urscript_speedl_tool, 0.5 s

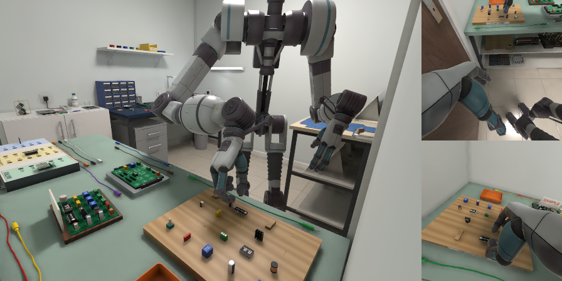R 76 323 494, 25 94 -23, -71 1 -71, 8, tips 24 38 133, 26 78 136, 9 54 93. L 448 326 838, -22 88 42, 33 -34 88, 119, tips 21 14 152, 30 -130 154, 6 -130 154. Base. Camera 376, 1 31 95, 100 -2 0

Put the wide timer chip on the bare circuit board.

speedl(in_tool([0.005, -0.001, 0.011, 0.00, 0.00, 0.00]), a=5) # right
rq_move(240) # right
set_thumb([0.000, 0.000, 0.000]) # right
set_index([0.000, 0.000, 0.000]) # right
set_middle([0.000, 0.000, 0.000]) # right
speedl(in_tool([0.000, 0.000, 0.000, 0.00, 0.00, 0.00]), a=5) # left
rq_move(0) # left
set_thumb([0.000, 0.000, 0.000]) # left
set_index([0.000, 0.000, 0.000]) # left
set_middle([0.000, 0.000, 0.000]) # left
set_base([0.000, 0.000, 0.000])
